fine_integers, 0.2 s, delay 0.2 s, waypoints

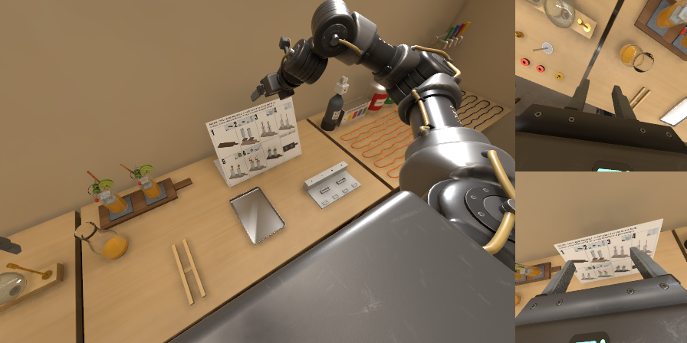R 621 -369 409, 72 0 -70, 1 -100 1, 100. L 505 394 295, 0 0 -100, 26 -96 0, 42. Base. Head -30 51. Camera 116 -38 747, 54 -31 -78, -50 -87 0
62051,-36905,40920,28911,112,12198,10019,50538,39406,29454,-31128,-4167,43,4194,0,0,0,-5222,8940

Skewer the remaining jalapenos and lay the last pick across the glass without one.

51873,-39354,44720,28995,113,12080,10020,50560,39403,29484,-31121,-4167,20,4194,2,-2,0,-5218,8939
